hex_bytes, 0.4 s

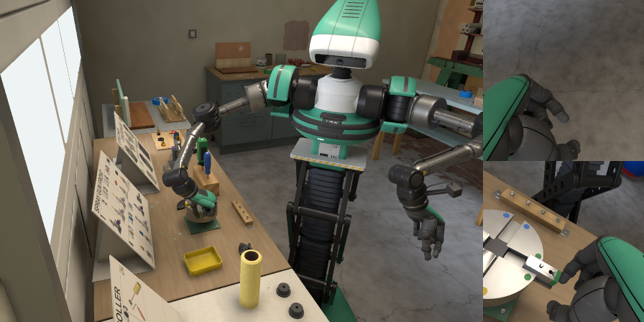R -118 722 1003, -9 99 14, 94 4 34, 13, tips 15 27 124, 15 67 125, 6 44 74, -10 40 66, -22 39 60. L 501 589 670, 0 88 -48, -81 -28 -52, 13, tips 15 -27 124, 15 -66 125, 7 -44 74, -10 -40 66, -22 -39 60. Base. Camera 832, 1 45 89, 100 -3 0

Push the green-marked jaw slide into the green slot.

8CF7FB822800800800DD9800800800800800800800800800800800800800800800800800800800800800DD9800800800800800800800800800800800800800800800800800800
